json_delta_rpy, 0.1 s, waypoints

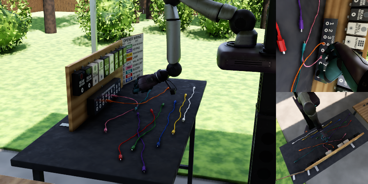R 550 -24 84, 56 -53 -64, 69 73 0, 8, tips 18 30 107, 18 64 107, 7 43 74, -10 40 66, -21 39 60. Base. Camera 82 1642 645, 26 -92 -31, -96 -27 0

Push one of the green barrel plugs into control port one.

{"arm": {"position": {"x": -56.1, "y": -30.8, "z": 0.4}, "rotation": {"roll": -0.6, "pitch": -0.4, "yaw": -19.1}, "grip": 0.08, "thumb": {"thumb_x": 0.5, "thumb_y": 0.2, "thumb_z": -1.0}, "index": {"index_x": 0.0, "index_y": -0.1, "index_z": -0.1}, "middle": {"middle_x": 0.0, "middle_y": 0.1, "middle_z": 0.2}, "ring": {"ring_x": 0.0, "ring_y": 0.1, "ring_z": 0.0}, "little": {"little_x": 0.2, "little_y": -0.1, "little_z": 0.1}}, "base": {"forward": -0.6, "left": -0.3, "turn_left": 0.0}}
